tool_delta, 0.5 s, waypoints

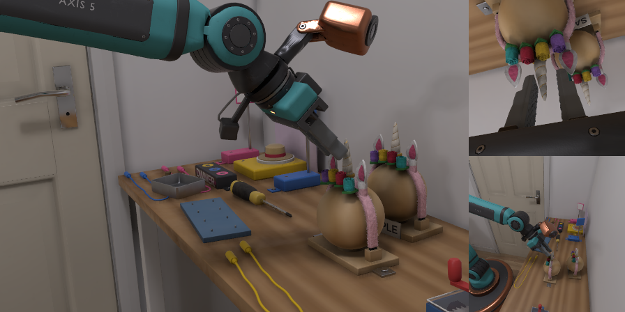R 129 185 812, 64 74 22, -33 0 94, 23. Base. Camera 352, -1 23 97, 100 6 0

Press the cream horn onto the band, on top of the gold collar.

R536533451526507530500 B500500500
